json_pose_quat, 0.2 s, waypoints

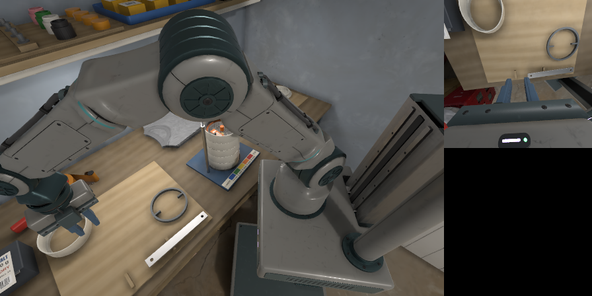R 594 194 254, -1 0 -100, -63 -78 0, 26. Base. Camera 227 354 736, 11 -68 -73, -99 -13 -3
{"arm": {"position": [0.594, 0.194, 0.254], "rotation": [0.000, -0.943, 0.332, 0.005], "gripper": 0.026}, "base": [0.000, 0.000, 0.000]}

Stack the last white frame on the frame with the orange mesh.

{"arm": {"position": [0.624, 0.185, 0.228], "rotation": [0.001, -0.909, 0.417, 0.005]}}
